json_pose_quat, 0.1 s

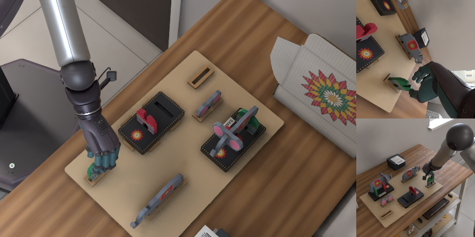R 511 -248 113, -17 -40 -90, 94 -35 -3, 24, tips 15 27 124, 21 66 125, 4 66 126, -13 67 122, -28 69 109. Camera 783 -616 1318, -9 41 -91, 94 33 5
{"arm": {"position": [0.511, -0.248, 0.113], "rotation": [0.117, 0.799, 0.558, -0.191], "gripper": 0.024, "thumb": [0.015, 0.027, 0.124], "index": [0.021, 0.066, 0.125], "middle": [0.004, 0.066, 0.126], "ring": [-0.013, 0.067, 0.122], "little": [-0.028, 0.069, 0.109]}}

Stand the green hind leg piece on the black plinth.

{"arm": {"position": [0.511, -0.249, 0.080], "rotation": [0.117, 0.801, 0.555, -0.191], "gripper": 0.019, "thumb": [0.015, 0.031, 0.124], "index": [0.021, 0.062, 0.125], "middle": [0.004, 0.063, 0.126], "ring": [-0.013, 0.064, 0.122], "little": [-0.028, 0.066, 0.109]}}
